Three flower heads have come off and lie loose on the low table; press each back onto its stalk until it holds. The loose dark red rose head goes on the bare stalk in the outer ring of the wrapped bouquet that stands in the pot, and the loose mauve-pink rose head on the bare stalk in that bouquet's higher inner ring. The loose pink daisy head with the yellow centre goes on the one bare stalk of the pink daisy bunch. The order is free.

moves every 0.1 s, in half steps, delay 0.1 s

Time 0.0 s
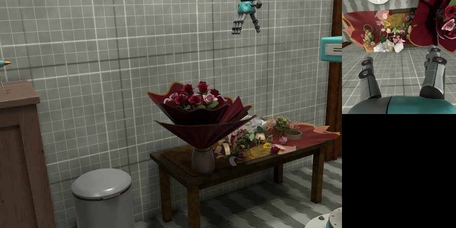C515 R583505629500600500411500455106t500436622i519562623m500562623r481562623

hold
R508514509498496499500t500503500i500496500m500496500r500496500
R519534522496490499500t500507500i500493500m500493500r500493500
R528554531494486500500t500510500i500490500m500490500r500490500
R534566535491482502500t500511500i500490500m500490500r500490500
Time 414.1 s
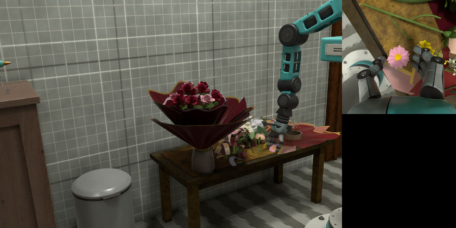C515 R614643621474597498491500600055t500464622i519535623m500535624r481534623

hold
R500492500
R500484500501498498500
R500476500501492490500
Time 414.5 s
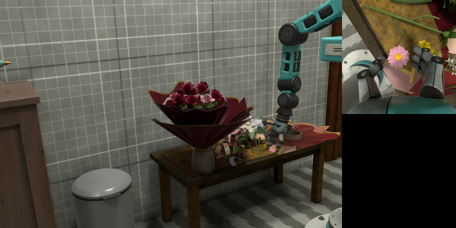C515 R614641621474597498491500600055t500464622i519535623m500535624r481534623

R498472499501482482500
R499472498504462478500
R501476498507442475500
R499484498509426478500
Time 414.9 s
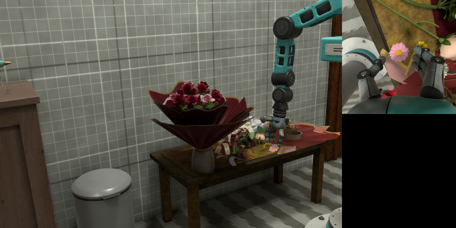C515 R614636621488599497469499595055t500464622i519535623m500535624r481534623

R498490499509416484500
R500494500507408492500
R500498500503402497500
R500500500502400501500
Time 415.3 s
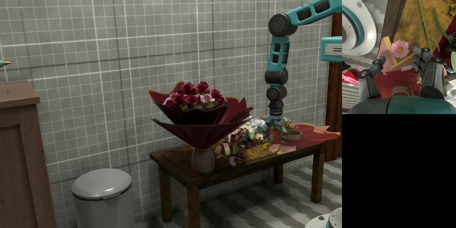C515 R615634621500600499417500555055t500464622i519535623m500535624r481534623

R500500500502400501500
R500500500500402500500
R500500500500400500500
R500500500500400500500
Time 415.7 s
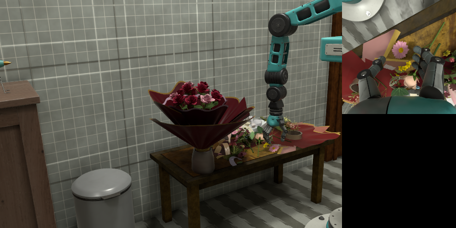C515 R615633621500600500402500482055t500464622i519535623m500535624r481534623

R500500500500400500500
R500502500500398500500
R500502500502400501500
R498502499502400501500
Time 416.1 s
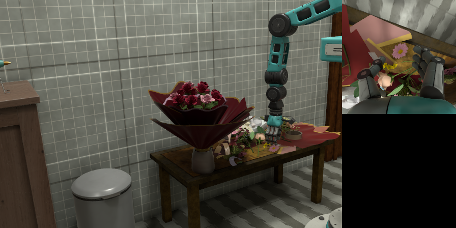C515 R615634621500600499442500419055t500464622i519535623m500535624r481534623

R498504499501402498500
R500508500500408494500
R498510501501416488500
R493514502503426482500
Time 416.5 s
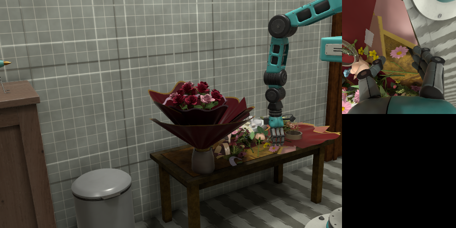C515 R614635621503600500510500401055t500464622i519535623m500535624r481534623

R489518503504436480500
R491522504497458480500
R495520503491482481500
R498512501493494488500
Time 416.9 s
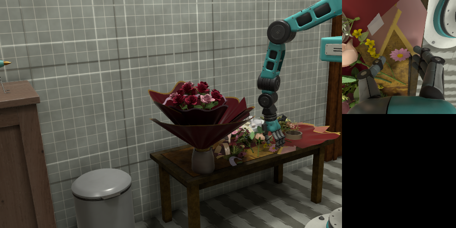C515 R613639622517599503548495413055t500464622i519535623m500535624r481534623

hold
hold
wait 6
R501504498
R501508496
